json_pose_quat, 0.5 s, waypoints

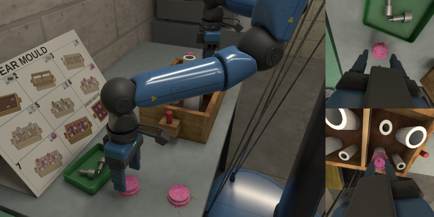R 307 -11 156, 0 0 -100, 39 -92 0, 31. L 378 467 51, 0 0 -100, 1 -100 0, 65. Base. Camera 128 869 555, 30 -77 -55, -93 -37 0
{"right": {"position": [0.307, -0.011, 0.156], "rotation": [0.000, -0.980, -0.200, -0.001], "gripper": 0.031}, "left": {"position": [0.378, 0.467, 0.051], "rotation": [0.001, -1.000, -0.003, 0.001], "gripper": 0.065}, "base": [0.000, 0.000, 0.000]}

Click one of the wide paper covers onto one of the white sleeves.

{"right": {"position": [0.307, -0.010, 0.141]}, "left": {"position": [0.378, 0.466, 0.028], "rotation": [0.002, -1.000, -0.003, 0.000]}}
